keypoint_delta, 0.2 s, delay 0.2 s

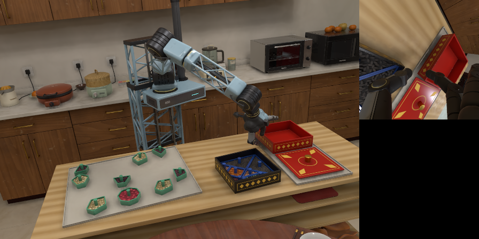R 322 670 1287, 26 87 41, 60 -48 64, 33, tips 0 -29 176, 30 123 159, 0 27 178, -30 125 157. Base. Camera 782, -3 39 92, 100 9 0

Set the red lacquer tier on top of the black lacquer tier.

R498506551542488508552476483t500500500i500502498m500500500r500500500 B500500500
